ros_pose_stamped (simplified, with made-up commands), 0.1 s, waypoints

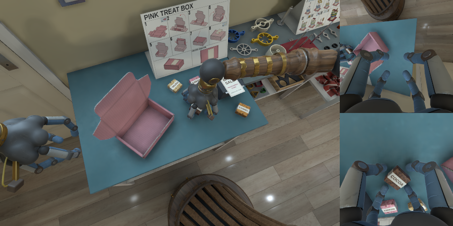R 523 -289 19, 0 0 -100, 98 19 0, 78, tips 0 -49 179, 49 0 179, 0 49 179, -49 0 179. L 690 201 217, -15 -27 -95, -33 92 -21, 63, tips 0 41 179, 41 0 179, 0 -42 179, -42 0 179. Base. Camera 388 53 763, 26 -28 -93, -71 -71 2
right_pose: {position: {x: 0.5228, y: -0.2895, z: 0.0191}, orientation: {x: 0.638, y: 0.770, z: -0.002, w: 0.002}}
right_gripper: {position: 0.0783}
right_thumb: {thumb_x: 0.0000, thumb_y: -0.0490, thumb_z: 0.1787}
right_index: {index_x: 0.0489, index_y: -0.0003, index_z: 0.1791}
right_middle: {middle_x: -0.0002, middle_y: 0.0490, middle_z: 0.1787}
right_ring: {ring_x: -0.0494, ring_y: 0.0003, ring_z: 0.1786}
left_pose: {position: {x: 0.6896, y: 0.2005, z: 0.2168}, orientation: {x: 0.159, y: -0.975, z: 0.122, w: 0.097}}
left_gripper: {position: 0.0634}
left_thumb: {thumb_x: 0.0000, thumb_y: 0.0415, thumb_z: 0.1790}
left_index: {index_x: 0.0409, index_y: 0.0003, index_z: 0.1786}
left_middle: {middle_x: 0.0004, middle_y: -0.0415, middle_z: 0.1789}
left_ring: {ring_x: -0.0415, ring_y: -0.0002, ring_z: 0.1793}
base: {forward: 0.0000, left: 0.0000, turn_left: 0.000}

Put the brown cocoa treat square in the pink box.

right_pose: {position: {x: 0.5229, y: -0.2894, z: 0.0196}, orientation: {x: 0.638, y: 0.770, z: -0.001, w: 0.002}}
right_gripper: {position: 0.0731}
right_thumb: {thumb_x: 0.0000, thumb_y: -0.0455, thumb_z: 0.1787}
right_index: {index_x: 0.0444, index_y: -0.0003, index_z: 0.1791}
right_middle: {middle_x: -0.0002, middle_y: 0.0455, middle_z: 0.1787}
right_ring: {ring_x: -0.0464, ring_y: 0.0003, ring_z: 0.1786}
left_pose: {position: {x: 0.6897, y: 0.2003, z: 0.2166}, orientation: {x: 0.159, y: -0.975, z: 0.122, w: 0.097}}
left_gripper: {position: 0.0635}
left_index: {index_x: 0.0412, index_y: 0.0005, index_z: 0.1786}
left_middle: {middle_x: 0.0004, middle_y: -0.0417, middle_z: 0.1788}
left_ring: {ring_x: -0.0417, ring_y: -0.0002, ring_z: 0.1793}
base: {forward: -0.0002, left: -0.0005, turn_left: 0.000}
